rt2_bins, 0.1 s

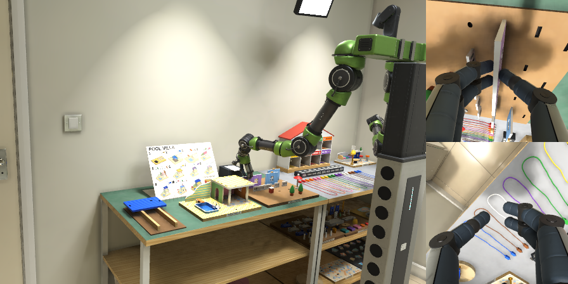R 308 -570 206, 0 -1 -100, 66 75 -1, 18, tips 0 -18 145, 12 17 147, -12 17 147. L 617 295 89, -13 -24 -96, 99 -5 -12, 4, tips 0 11 146, 12 -11 147, -12 -10 147. Base. Camera -926 1640 680, 80 -56 -19, -57 -82 5

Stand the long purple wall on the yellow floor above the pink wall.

0 128 128 128 128 128 128 219 128 128 128 128 128 128 128 128 128 128 128 130 128 128 128 255 128 128 128 128 128 128 128 128 128 128 128 128
